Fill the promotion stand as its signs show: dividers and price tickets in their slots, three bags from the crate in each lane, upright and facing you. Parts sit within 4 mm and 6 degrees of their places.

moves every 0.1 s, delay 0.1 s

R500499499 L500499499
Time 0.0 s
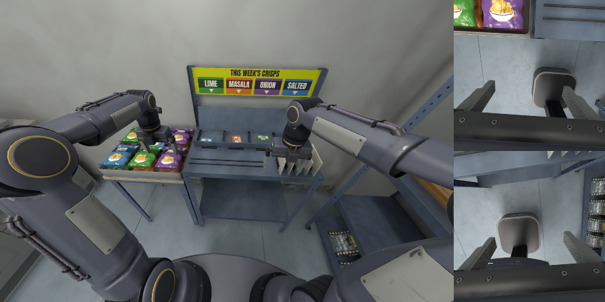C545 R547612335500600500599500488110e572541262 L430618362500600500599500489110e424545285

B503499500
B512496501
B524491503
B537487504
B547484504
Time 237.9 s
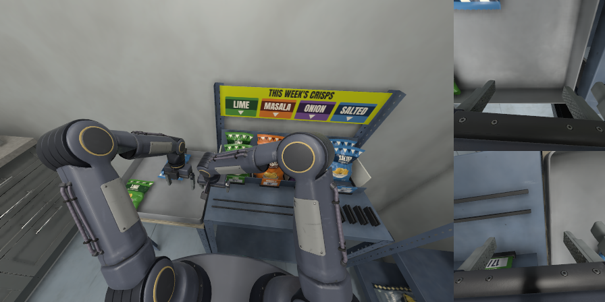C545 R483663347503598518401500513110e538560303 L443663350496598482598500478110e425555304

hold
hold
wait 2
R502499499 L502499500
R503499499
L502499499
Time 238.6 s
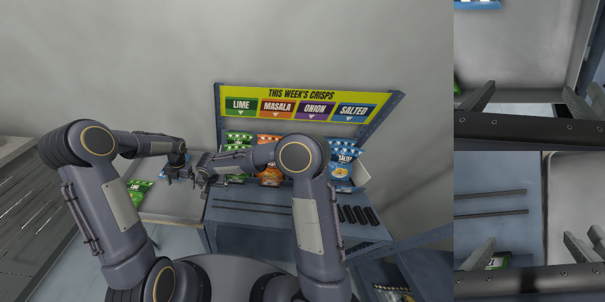C545 R482663347502598519401500512110e537561304 L443663351496598481598500478110e426555305

hold
hold
hold
B500503500
B500511500
L500499499 B500523500
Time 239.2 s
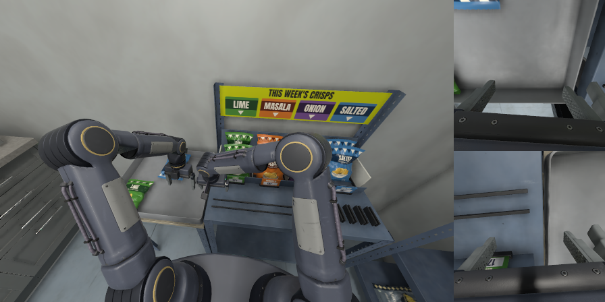C545 R483663347502598519401500512110e537561304 L443663351495598481598500478110e425555305

B500535500
B500546500
B500555500
B500562500
B501565499
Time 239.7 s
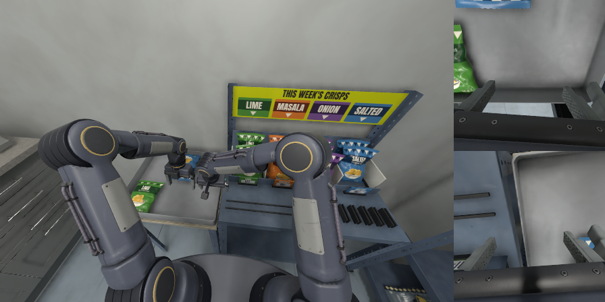C545 R482663347502598519401500512110e537561304 L443663351495598481598501478110e425555305

B501567499
R501499499 B500568500
B500565500
B500559500
B500552500
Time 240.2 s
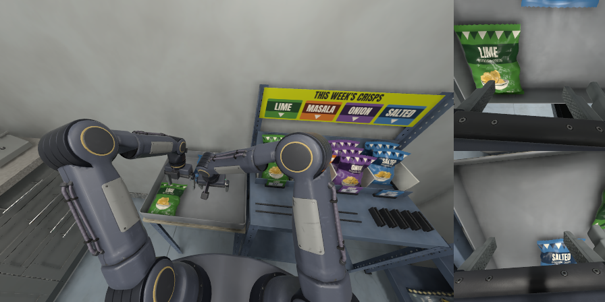C545 R483663347503598519401500512110e538561304 L443663350496598481598500478110e426555305

B500544500
B501532500
B500519500
hold
hold
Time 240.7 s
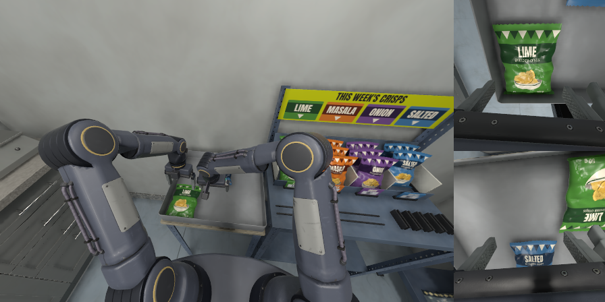C545 R484663347503598518401500512110e539561304 L444663350496598481598500478110e427555304

hold
hold
hold
hold
hold
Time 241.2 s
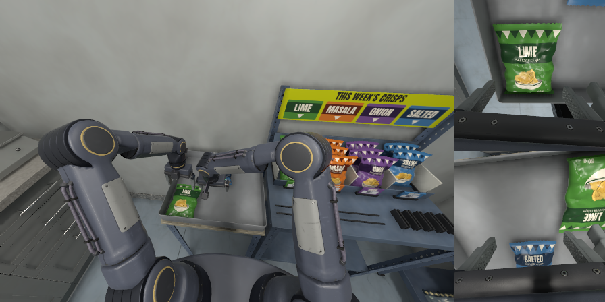C545 R483663347502598519401500512110e538561304 L443663350496598481598500478110e426555305

R501500501
R502502513
R504504528
R506508546
R506510557
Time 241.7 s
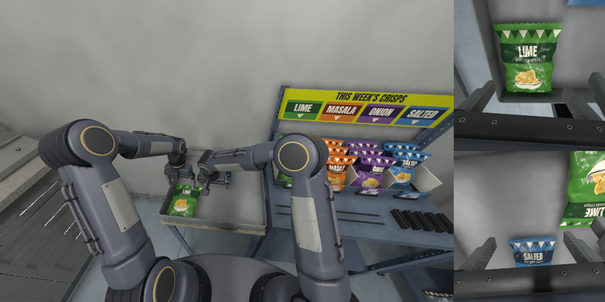C545 R483664353503598518401500512110e538564307 L443663351496598481598500478110e426555305

R507511565
R507511565501499500500
R507514560
R506517551
R504517534
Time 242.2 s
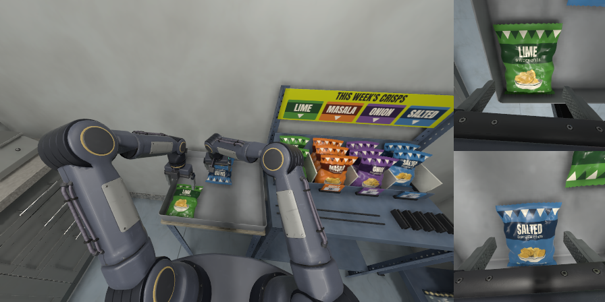C545 R486670382503598518401500511110e535584320 L443663350496598481598500478110e426555304

R502516519
R501509507
hold
R501500499
hold
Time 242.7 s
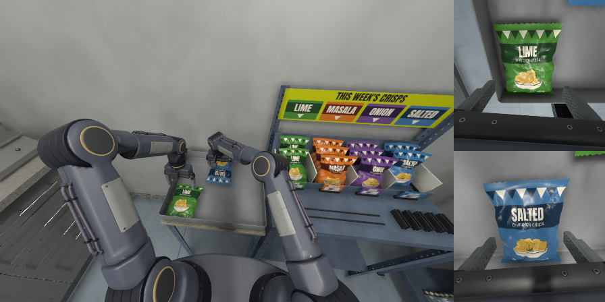C545 R488677395502598519401500511110e531596323 L443663350496598481598500478110e426555304

L501501499
R501501500 L500509499500498500500
R501504500 L499519500500497500500
R502509501 L499530501500495500500
R502513501 L499538501500494500500
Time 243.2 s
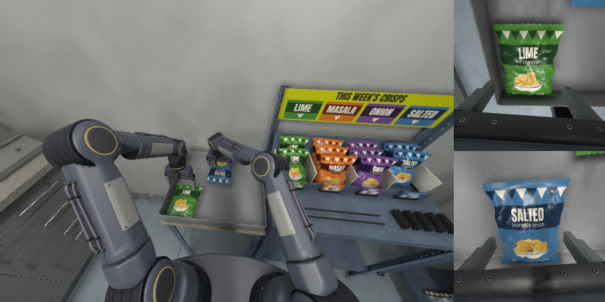C545 R488678395502598519401500511110e531596324 L443667351496598481598500480110e426557307

R502520500 L498541500500495500500
R501525500 L499542500501496500500
R501529499 L500540500
R501528499 L500535500
R501524498 L500527499
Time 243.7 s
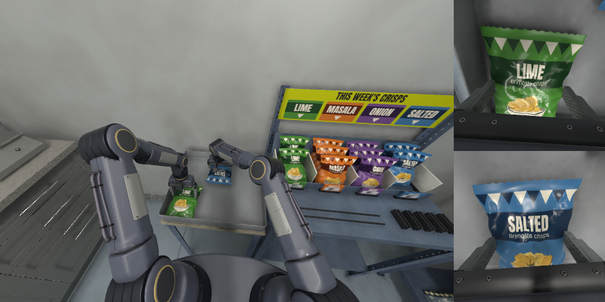C545 R488689396503598519401500511110e530603325 L442688351498598481599500488110e427568318

R501516499500500501490 L501517499500500500490
R501511498500500500490 L501510499500500500490
R501507498499500500490 L500506499500500500490
R501505498499500500490
R501505498499500500490
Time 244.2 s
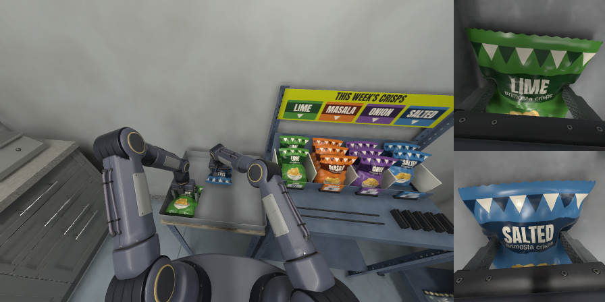C545 R488696396502598520401500511100e529607326 L442696352498598481599500488109e427573323

R501504498500500500490 L501503499500500500490
R501504498500500500490 L501503498500500500490
R501504498499500500490 L500503498500500500490
R501504498499500500490 L500502498500500500490
R501504498499500500490 L500502499500500500490
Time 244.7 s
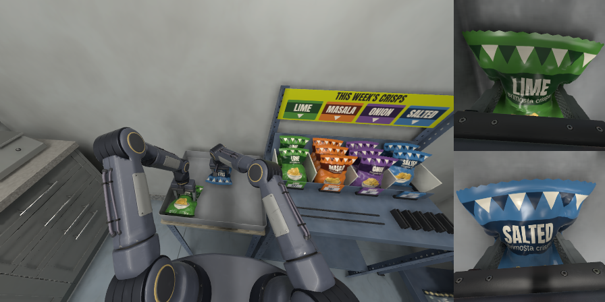C545 R488696396502598520401500511078e529607326 L442696352498598481599500488082e427573323

R501504497499500500490 L501503498500500500490
R501504497499500500490 L501503498500500500490
R501504498499500500490
R501504498499500500490 L500503499500500500490
R501504498499500500490 L500503499500500500490
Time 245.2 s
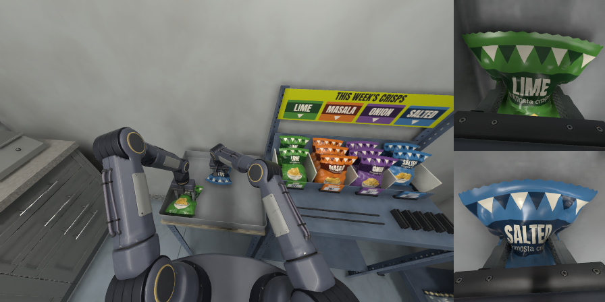C545 R488696396502598520401499511060e529607326 L442696352498598481599500488075e427573323

R501504497500500500490 L500503498500500500490
R501505498500500500490 L500503498500500500490
R501505498499500500490 L500503498500500500490
R500505498499500499490 L501504499500500500490
R500505497499500500490 L501504498500500500490
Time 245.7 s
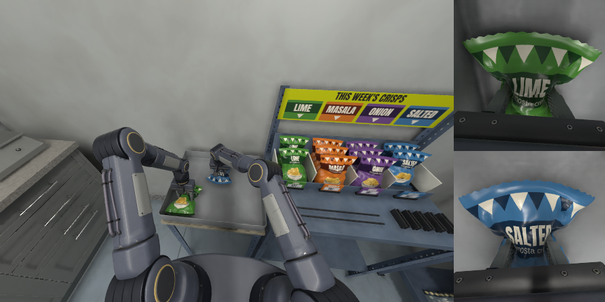C545 R488696397502598520401499511046e529607326 L442696352498598481599500488055e427573323

R501505497499500500490 L500504498500500500490
R502505498499500500490 L500504498500500500490
R501505498499500500490 L500504498500500500490
L500504497500500500490
L500504497500500500490
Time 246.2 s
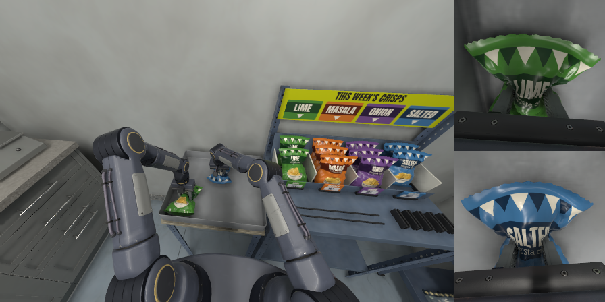C545 R488696397502598520401500511035e529607326 L442696352498598481599500489044e427573323

L501504498500500500490
L501504498
R501501498 L500501498
R501495498 L500496497
R500482498 L501486497500500500493
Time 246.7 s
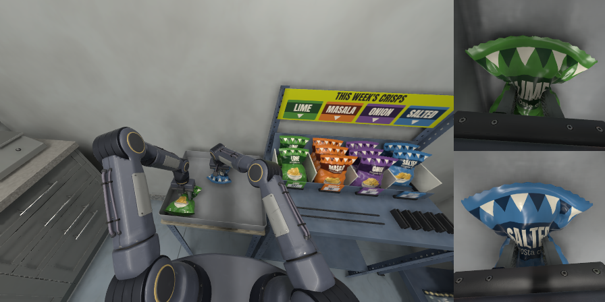C545 R489695396502598520401500511034e529607326 L442695352498598481599500489036e427572323

R500468498 L501475498
R500454498 L501462498
R501446498 L501454499
R501444498 L502451499
R502445498500502500500 L501451499
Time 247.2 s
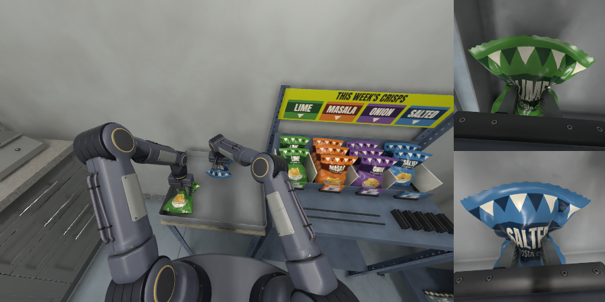C545 R489678396502598519401500511032e531596324 L442681351498598482599500489032e427563314

R505450494500509501500 L501450498501500500500
R508455489501518504500 L501451498503500500500
R513465481502530506500 L502455497509500499500
R518470477502540508500 L503458496516500498500
R521475473501546509500 L503459495522500498500
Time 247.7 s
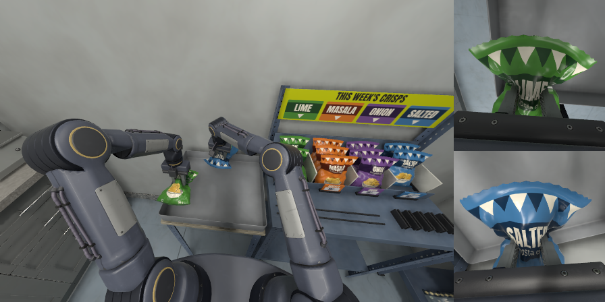C545 R491654392502598520407495535032e536580318 L442657351499599487599500489032e425551298

R522479472501547510500 L503462495523500498500
R523485470502549510500 L503468496521500498500
R523489469502548510500 L502477496515500498500
R524494468502548510500 L501487498508500499500
R526496467502549511500 L501495499
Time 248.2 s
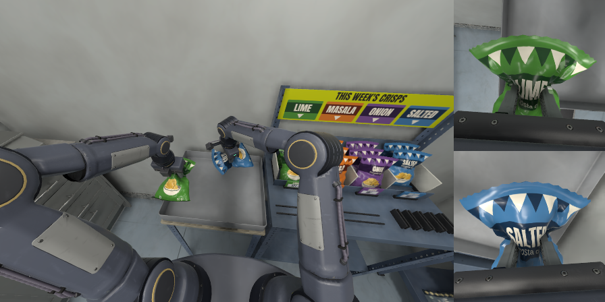C545 R502644377502598522466480592032e544561305 L443639349503597523599500489032e422542271

R525498467501548511500
R525497467501548511500
R524497467502547511500 L500499499501500500500
R525496466502548511500
R525495466502548512500
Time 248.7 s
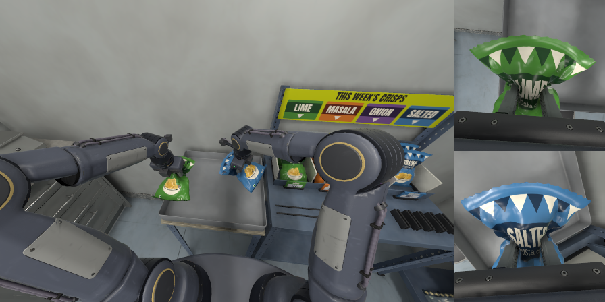C545 R515643361502597524551478583032e550548288 L443638349503597526599500489032e421542269

R525493467502548512500 L501500499
R524492469501547511500
R523491471501544511500
R519491475501537509500
R514493480501528507500
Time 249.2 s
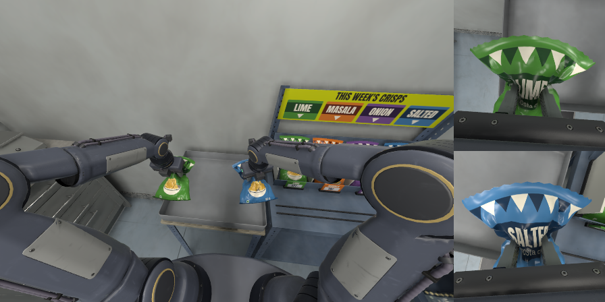C545 R527640344503597525599494515032e555540271 L443638349503597526599500489032e421542270

R507496489501515504500
R503499496500506501500
hold
R500500499500500500500
R500499499
